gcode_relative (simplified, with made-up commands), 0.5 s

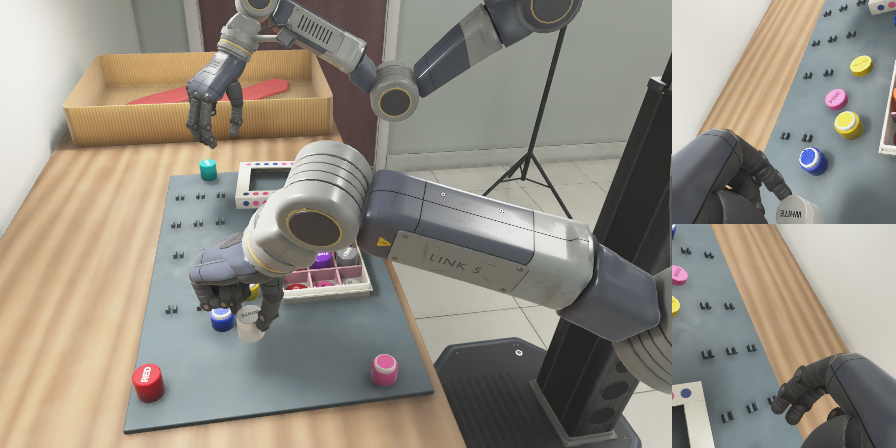R 641 -217 111, 0 0 -100, 77 64 0, 40, tips 15 19 124, 24 74 125, 6 74 125, -9 40 66, -21 39 59. L 608 216 91, 1 0 -100, -71 70 0, 14, tips 15 -27 124, 15 -67 125, 7 -44 66, -10 -40 59, -21 -40 53. Base. Camera 591 648 513, -15 -80 -57, -99 17 3

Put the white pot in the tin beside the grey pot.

T2 G91 G1 X-89.5 Y-69.7 Z1.0 A0.0 B0.0 C0.0 S0.0
T2 M100 (middle) 0.0 0.0 -2.8
T2 M100 (ring) -1.0 -0.7 -1.4
T2 M100 (little) -0.3 -0.8 -1.9
